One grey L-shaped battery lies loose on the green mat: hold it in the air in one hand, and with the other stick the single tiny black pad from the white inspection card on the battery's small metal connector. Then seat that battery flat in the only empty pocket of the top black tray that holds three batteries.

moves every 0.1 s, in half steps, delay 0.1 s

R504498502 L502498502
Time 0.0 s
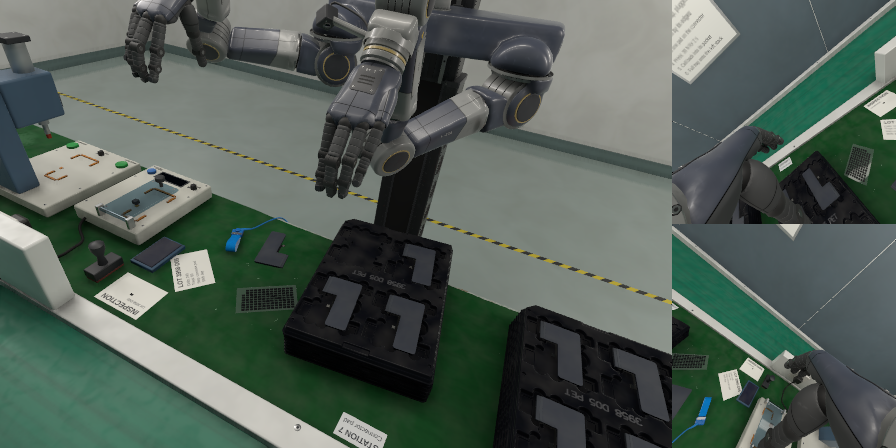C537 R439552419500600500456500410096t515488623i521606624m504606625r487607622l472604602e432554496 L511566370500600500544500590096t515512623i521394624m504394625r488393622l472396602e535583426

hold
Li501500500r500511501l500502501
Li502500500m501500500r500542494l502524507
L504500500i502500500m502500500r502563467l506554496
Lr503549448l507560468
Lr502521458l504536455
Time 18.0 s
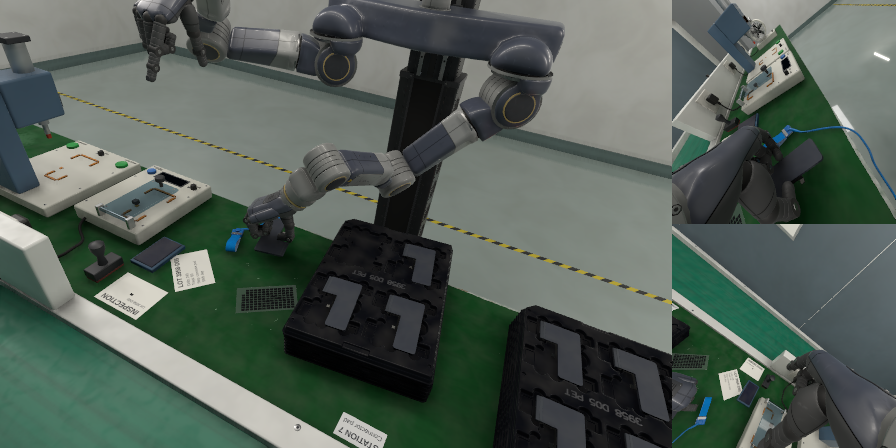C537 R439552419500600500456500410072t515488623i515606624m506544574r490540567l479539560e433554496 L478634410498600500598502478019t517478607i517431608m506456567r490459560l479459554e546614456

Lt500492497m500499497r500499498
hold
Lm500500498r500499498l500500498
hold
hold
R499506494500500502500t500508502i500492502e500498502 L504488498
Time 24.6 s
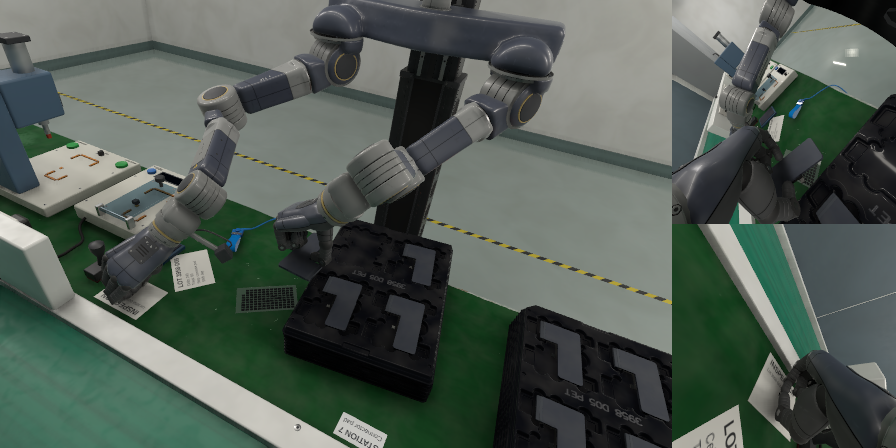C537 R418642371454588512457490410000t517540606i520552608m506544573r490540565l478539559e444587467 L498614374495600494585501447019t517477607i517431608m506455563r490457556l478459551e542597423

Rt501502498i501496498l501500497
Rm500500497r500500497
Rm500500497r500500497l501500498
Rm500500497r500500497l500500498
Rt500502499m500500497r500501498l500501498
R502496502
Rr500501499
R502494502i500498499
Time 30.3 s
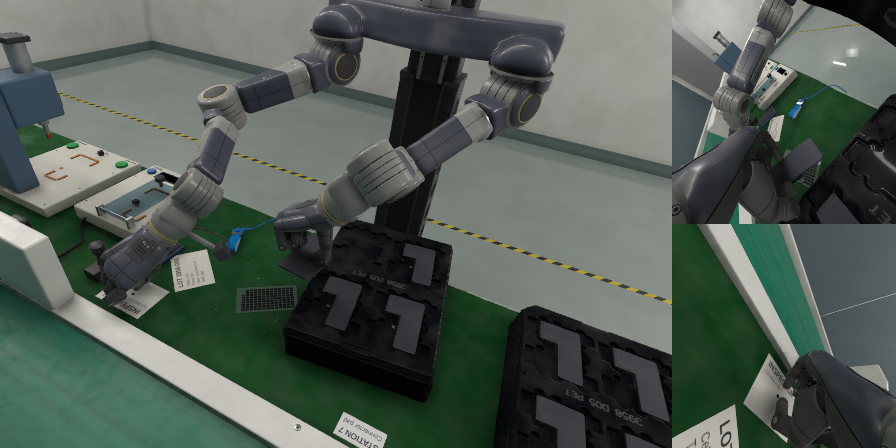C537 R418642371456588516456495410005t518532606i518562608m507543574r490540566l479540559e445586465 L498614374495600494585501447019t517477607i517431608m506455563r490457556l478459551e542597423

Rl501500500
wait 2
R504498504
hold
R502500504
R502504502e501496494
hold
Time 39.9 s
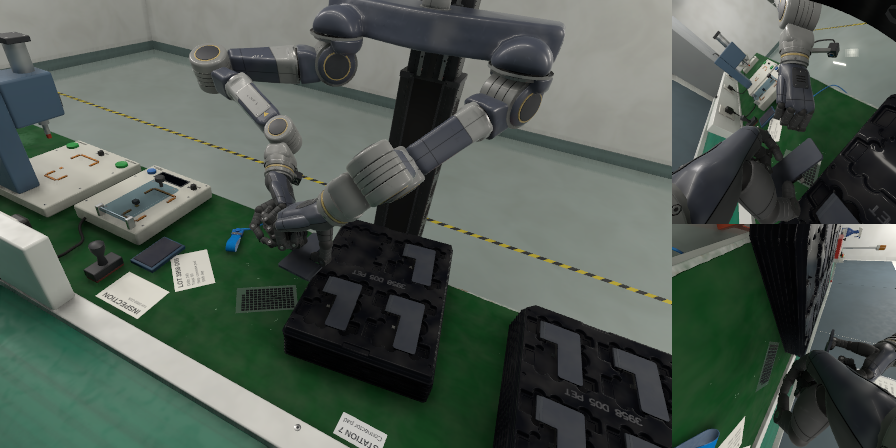C537 R476625395444557440578512438000t518538606i520552608m507544568r490542560l479541555e433573496 L498614374495600494585501447019t517477607i517431608m506455563r490457556l478459551e542597423

R509498505498494502500
R506498503
hold
R504500502
hold
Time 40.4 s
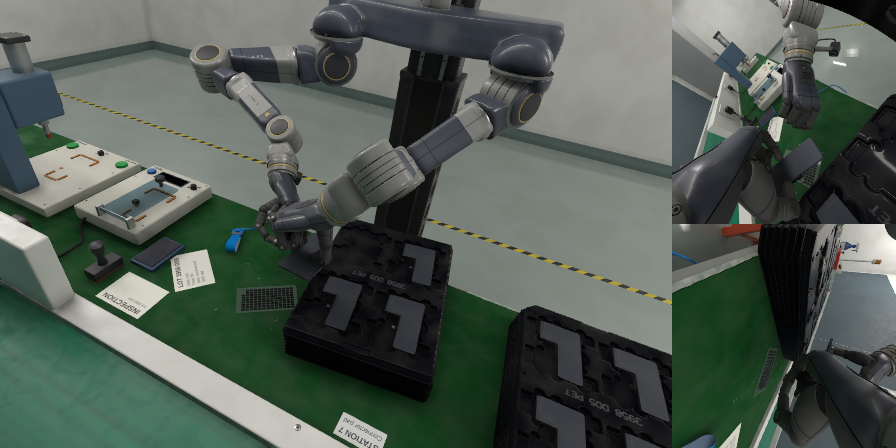C537 R478625396445556437580512441000t518538606i520552608m507544568r490542560l479541555e433573497 L498614374495600494585501447019t517477607i517431608m506455563r490457556l478459551e542597423

hold
hold
L492500499
R502498500 L481502496500502500500
L469506491
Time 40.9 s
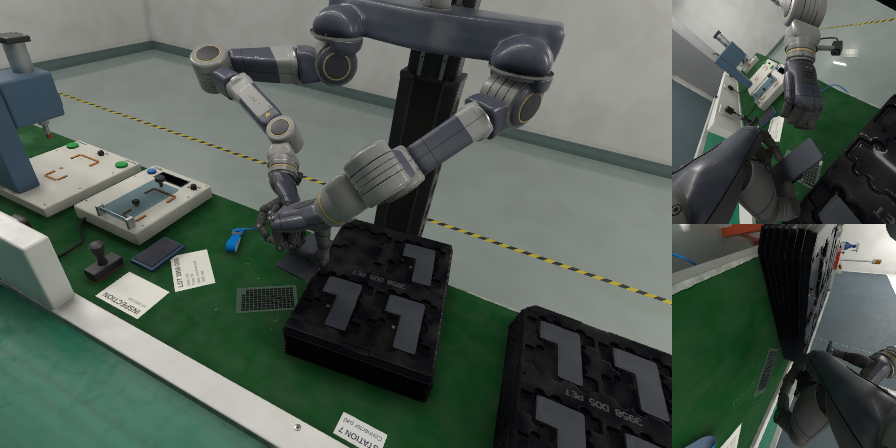C537 R478625396445556437580512441000t518538606i520552608m507544568r490542560l479541555e433573497 L495614373495600494585501447019t517477607i517431608m506455563r490457556l478459551e542596422

L457508488500504500500
L444512487498506502500
L437516490498506502500
L438526500500510502500
L441536512500512502500
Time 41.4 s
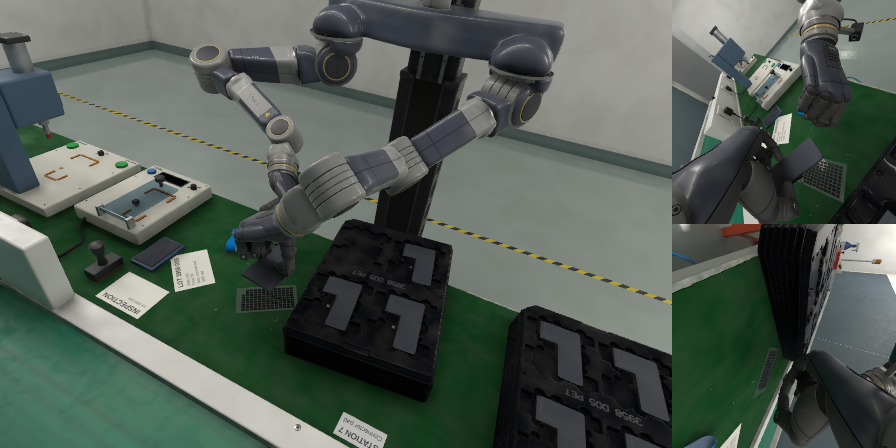C537 R478625396445556437580512441000t518538606i520552608m507544568r490542560l479541555e433573497 L480619371495600495581501441019t517477607i517431608m506455563r490457556l478459551e541587416

L452544525498514500500
L463546536498516500500
L470542543500516502500
L475530549500516502500
L483516552500516502500
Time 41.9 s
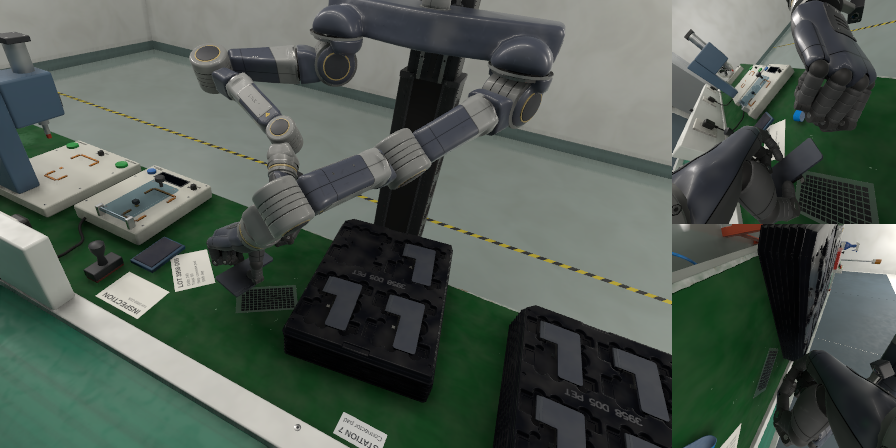C537 R478625396445556437580512441000t518538606i520552608m507544568r490542560l479541555e433573497 L469630380494600495572501430019t517477607i517431608m506455563r490457556l478459551e540584416

L489506553500514502500
L493500551500510502500
L495498547500510500500
L496498537500508500500
L499498526500506500500
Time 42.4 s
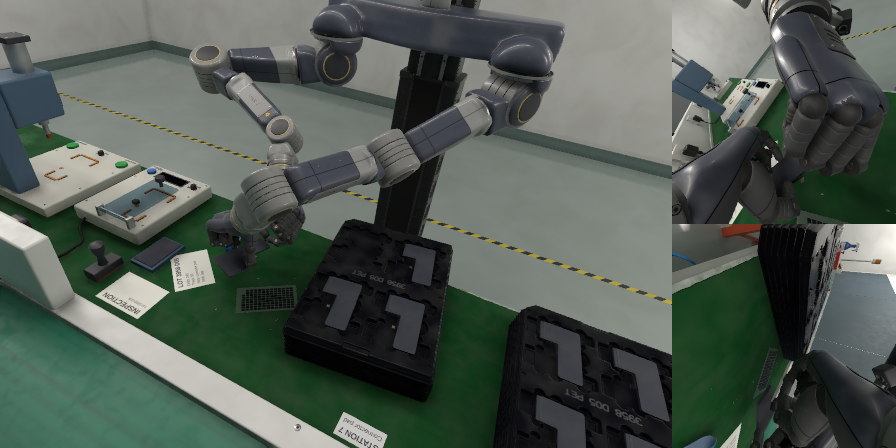C537 R478625396446556437580512441000t518538606i520552608m507544568r490542560l479541555e433573497 L465631392493600496564501423019t517477607i517431608m506455563r490457556l478459551e538588424

L501498514
hold
hold
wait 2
L507496505
L511494511
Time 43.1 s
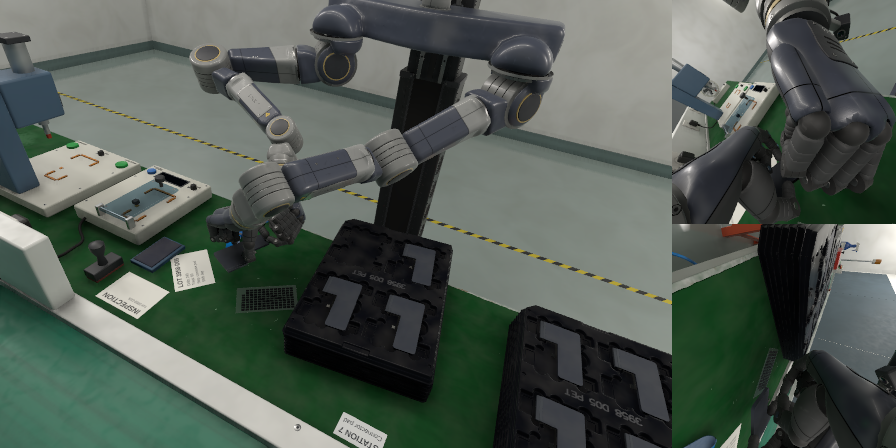C537 R478625396445556437580512441000t518538606i520552608m507544568r490542560l479541555e433573497 L465631394493600496563501422019t517477607i517431608m506455563r490457556l478459551e537589425

L515492513
L515492513
L513492513
L513494513e496508519
L513494511
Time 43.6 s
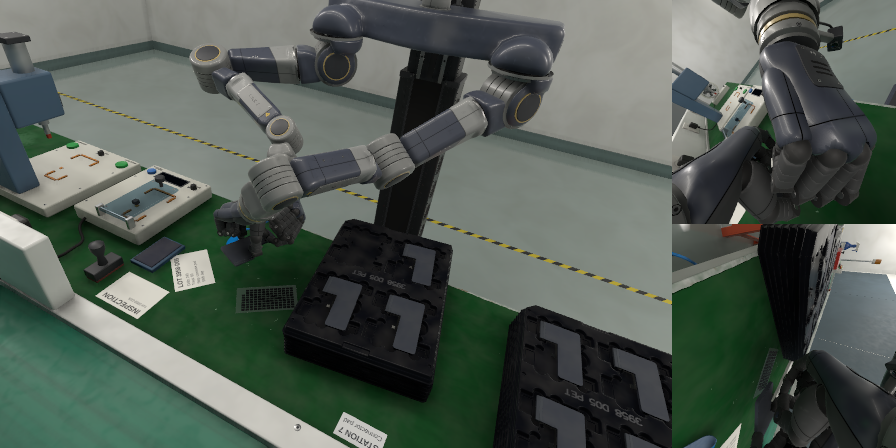C537 R478626396445556437580512441000t518538606i520552608m507544568r490542560l479541555e433573497 L469630397493600496563502422019t517477607i517431608m506455563r490457556l478459551e537593430

L511492507
L509494505
hold
hold
hold
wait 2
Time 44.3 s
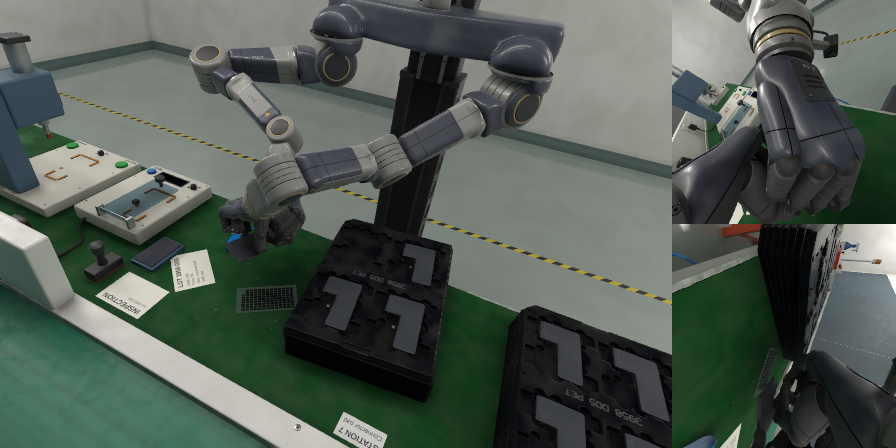C537 R478625396445556437580512441000t518538606i520552608m507544568r490542560l479541555e433573497 L470629398493600496563501422019t517477607i517431608m506455563r490457556l478459551e537594432

L502494502
hold
L504494502
hold
hold
hold
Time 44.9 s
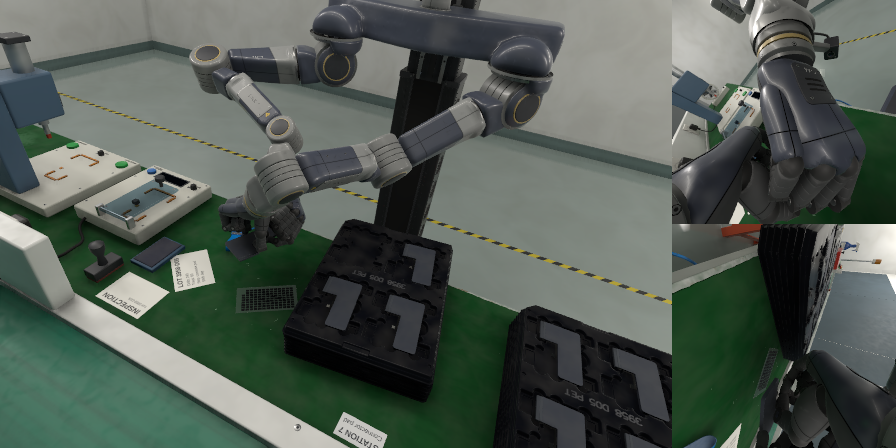C537 R478625396445556437580512441000t518538606i520552608m507544568r490542560l479541555e433573497 L470628398493600496563501422019t517477607i517431608m506455563r490457556l478459551e537594432

hold
hold
hold
L502496502
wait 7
L504496502
hold
hold
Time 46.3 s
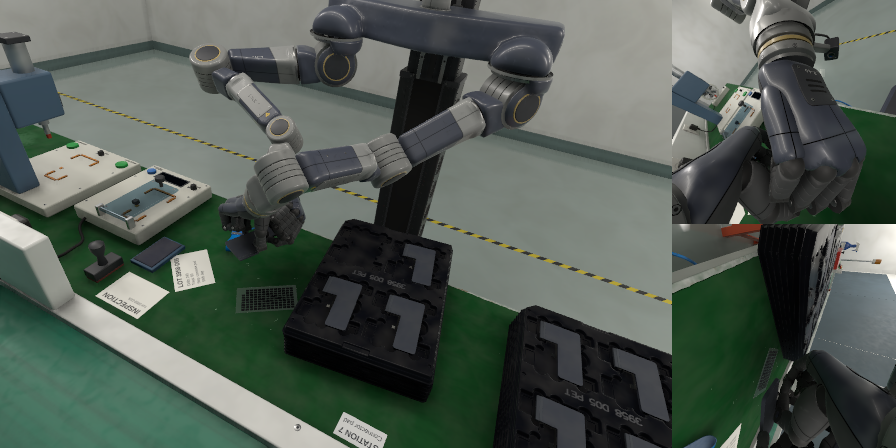C537 R478625396446556437580512441000t518538606i520552608m507544568r490542560l479541555e433573497 L470628399493600496563501422019t517477607i517431608m506455563r490457556l478459551e537594432

hold
Ri500498499
hold
hold
Ri500499499m500500501r500500501
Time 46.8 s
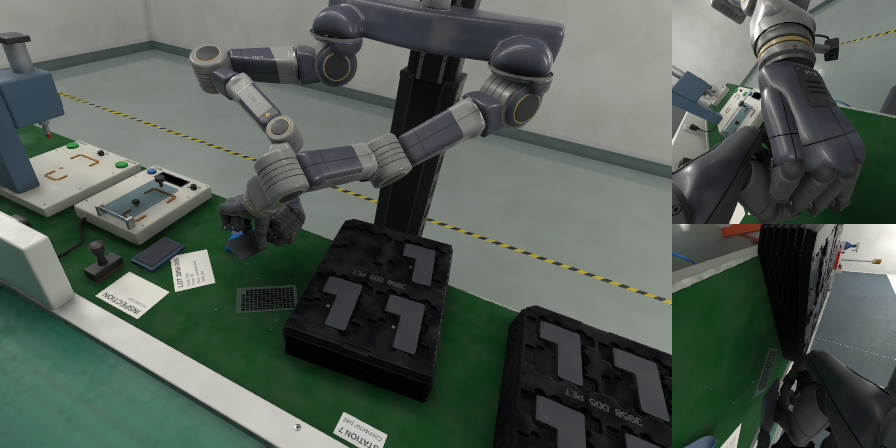C537 R478625396445556437580512441000t518539606i520551607m507544568r490542560l479541555e433573497 L470628399493600496563501422019t517477607i517431608m506455563r490457556l478459551e537594432

Rt500499500i499504500m500499503r500500502l501499502
Rt500496500i499508500m500500505r500498504l500499504
Rt500495501i499509501m499500505r500499504l500499504
Rm500500503r500499503
Rm500500502
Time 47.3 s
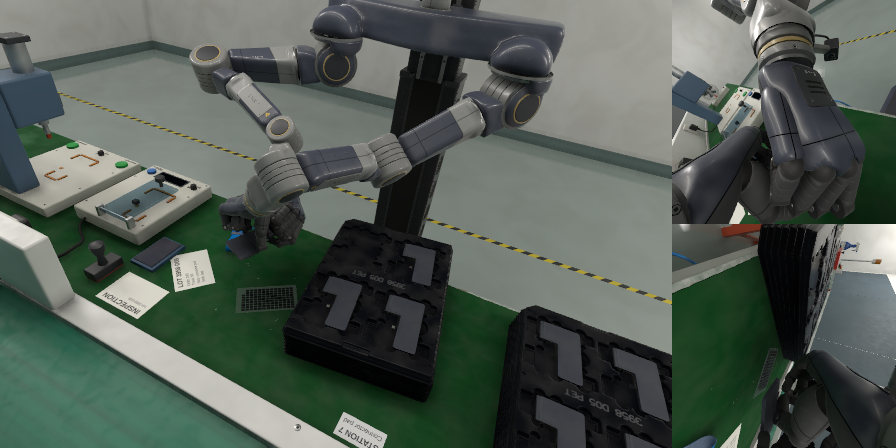C537 R478625396445556437580512441002t518535606i519559608m506544573r490540565l479539559e433573497 L470628399493600496563501422019t517477607i517431608m506455563r490457556l478459551e537594432

Rr500500501
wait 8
R502500502
hold
hold
R507492505
R509486509
R509484513500506496500e500492500
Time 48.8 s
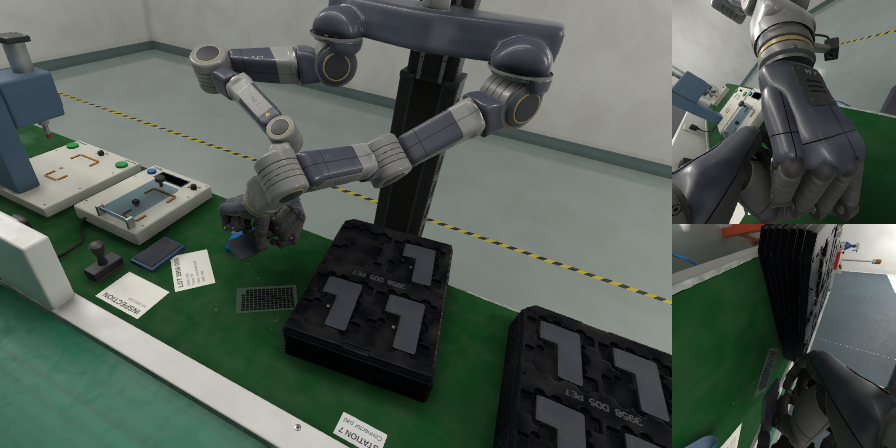C537 R479625397446556437580512441004t518533607i518561608m506544574r490540566l479539559e432573497 L470628399493600496563501422019t517477607i517431608m506455563r490457556l478459551e537594432

R510486517501512492500e500502502
R510490523501516490500e503516506
R509492527503520488500
R511490529502524484500
R511490529500526484500
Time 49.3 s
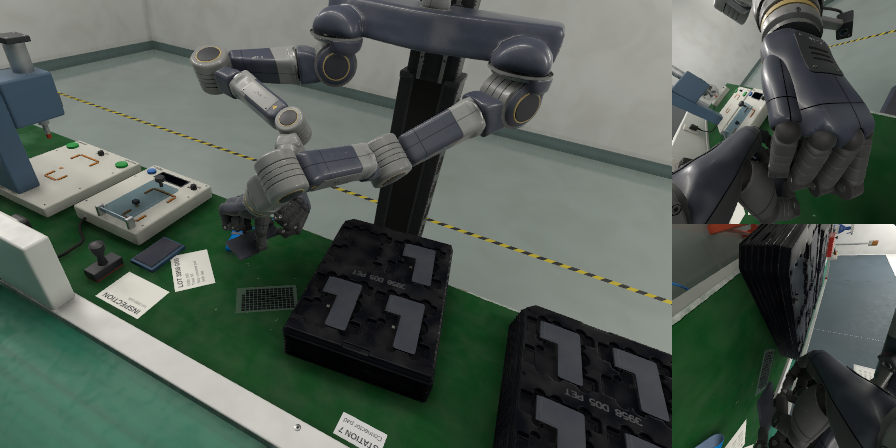C537 R480622403443562446572506431004t518533607i518561608m506544574r490540566l479539559e433576499 L470628399493600496563501422019t517477607i517431608m506455563r490457556l478459551e537594432

R509490529498526484500
R509492525498526482500
R506496520498528480500
R505500514496528480500
R505502510496528480500
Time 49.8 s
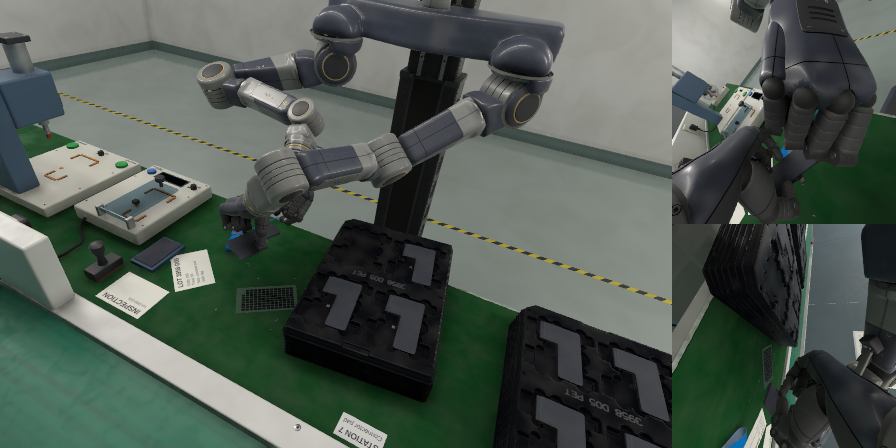C537 R482621410443572460552493415004t518533607i518561608m506544574r490540566l479539559e436588500 L470628399493600496563501422019t517477607i517431608m506455563r490457556l478459551e537594432

R505502510494530480500
R503502510492530481500
R503504510492528481500
R501504510490528483500
R501502512490526483500e520534504
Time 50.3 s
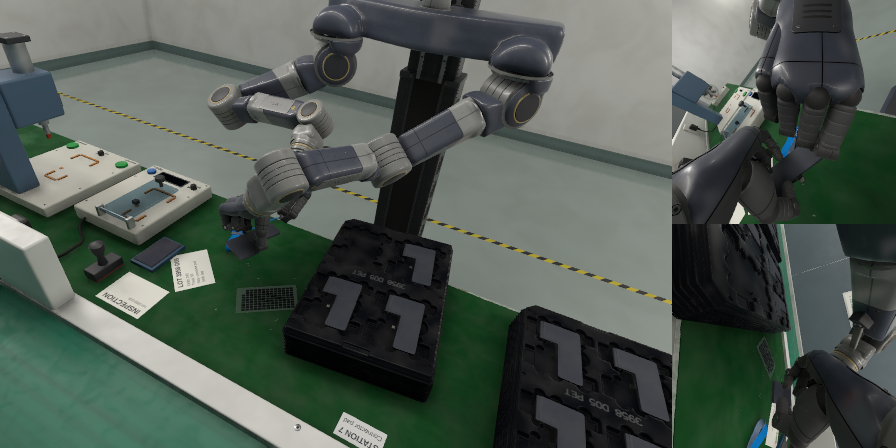C537 R482622413448580470524480405004t518533607i518561608m506544574r490540566l479539559e442602500 L470628399493600496563501422019t517477607i517431608m506455563r490457556l478459551e537594432

R503502512488526483500
R503504512486526485500
R503504512486526485500
R503502512487524487500
R503502510487522489500
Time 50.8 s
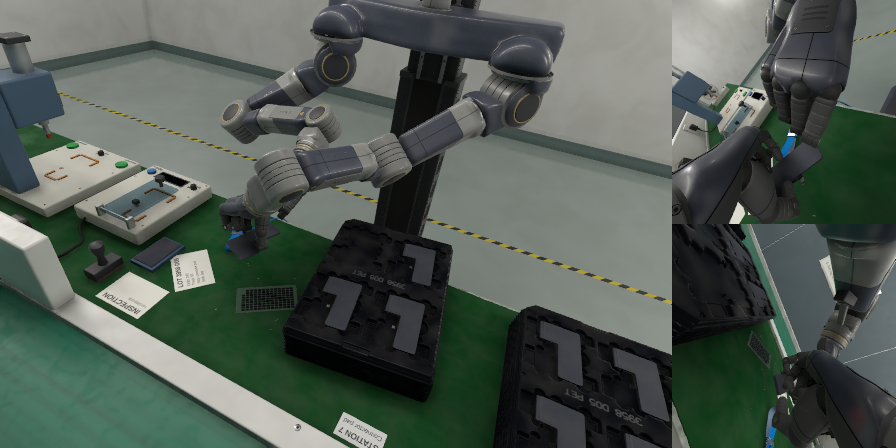C537 R483623416454584472496467406004t518533607i518561608m506544574r490540566l479539559e449611503 L470628399493600496563501422019t517477607i517431608m506455563r490457556l478459551e537594432

R503504510487520489500
R503504508489516493500
R503500506491512495500
R503500506494510497500
R502500504496506498500
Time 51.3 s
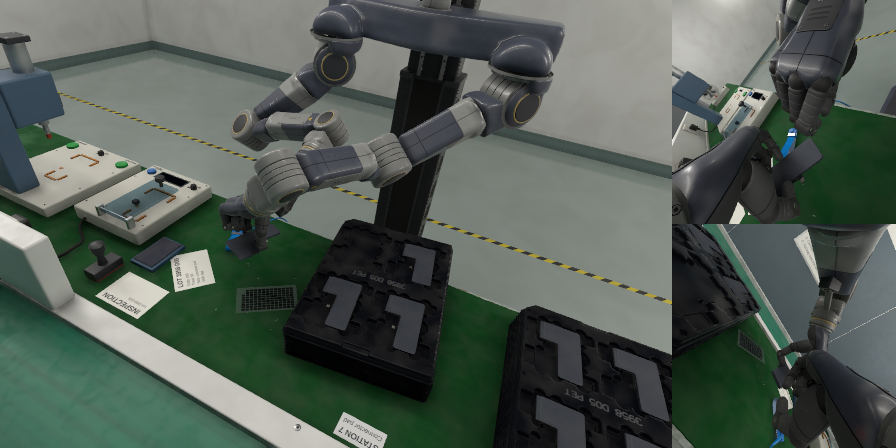C537 R483624418457585470479458412004t518533607i518561608m506544574r490540566l479539559e454616504 L470628399493600496563501422019t517477607i517431608m506455563r490457556l478459551e537594432

hold
R502500502500502500500
hold
hold
hold
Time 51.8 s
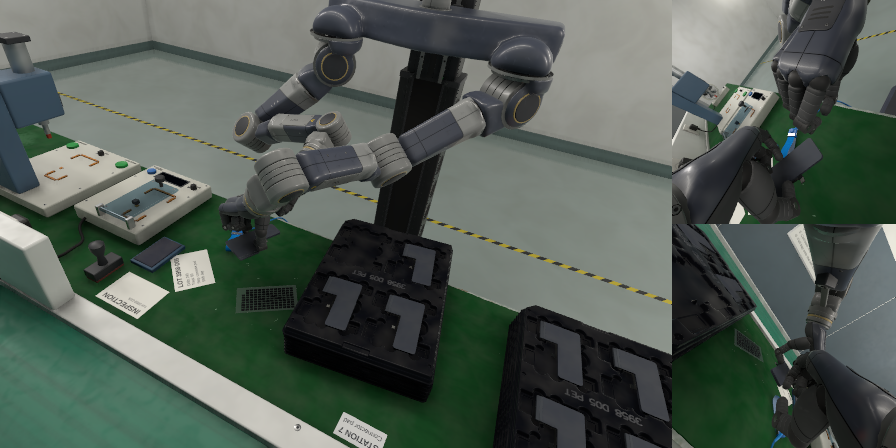C537 R483625418456585471476458413004t518533607i518561608m506544574r490540566l479539559e455617504 L470628399493600496563501422019t517477607i517431608m506455563r490457556l478459551e537594432

Rt512506502i499507503m500499504r500500501
Rt534521499i498537510m498509530r500500517l500499506
Rt544538488i503565501m497552550r496527548l497507529
Rt533549475i506563489m498596529r493579545l487541543
Rt506550468i508540482m500592497r493597513l479576522
Rt491534476i506515489r497573482l485572495
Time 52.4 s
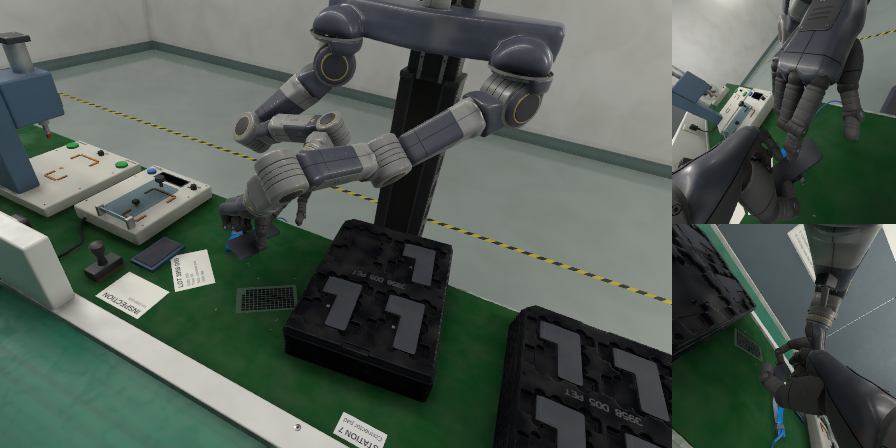C537 R483625418456585471476458413031t568578592i521631608m503618624r484593622l469562602e455617504 L470628399493600496563501422019t517477607i517431608m506455563r490457556l478459551e537594432

Rt491516488i504508492m501520485r500522488l495536486
Rt496502499i503500500m500499501l500511491
Rt496492510i503491509m501456519r499482509l501495504
Rt489484517i502476519m501406501r503430506l507457515
Rt480480516i501474518m501404454r505407469l516423493
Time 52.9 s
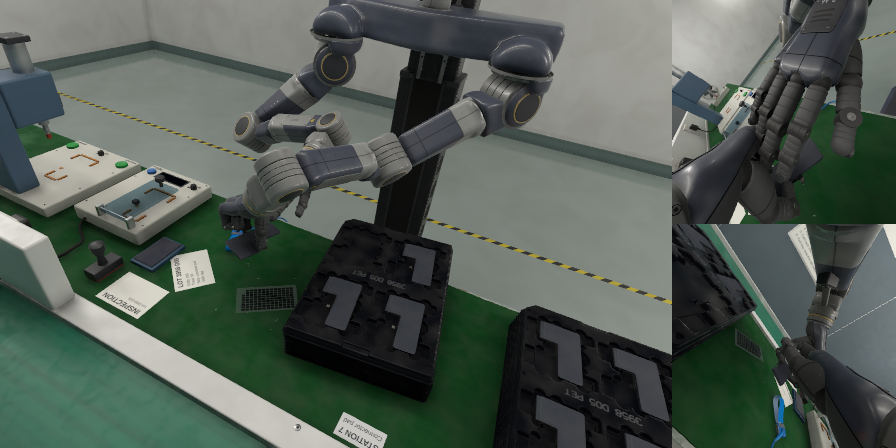C537 R483625418456585471476458413013t556597581i528634606m504618624r484621615l460613594e455617504 L470628399493600497563501422019t517477607i517431608m506455563r490457556l478459551e537594432

Rt478485510m501445438r505433440l516432460
Rt486490506i500491504l516469454
Rt495497501i500496501l505497473
Rt499498499m500500497l501500493
Rt501499499l500500498
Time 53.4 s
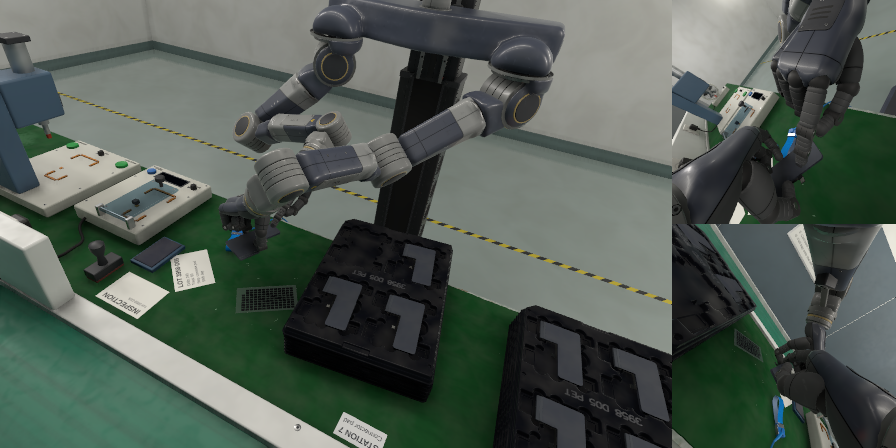C537 R483625418456585471476458413000t533579595i528610621m505540565r490537560l479537557e454617504 L470628399493600496563501422019t517477607i517431608m506455563r490457556l478459551e537594432

Rt501493507i498500501l500500498
Rt499472523i494499501m500501503r500501501l500500499
Rt492439531i491497502m501501505l500501500
Rt487425521i491496502m501503508r500502504l501501501
Rt486441506i493497501m500503507l500502503
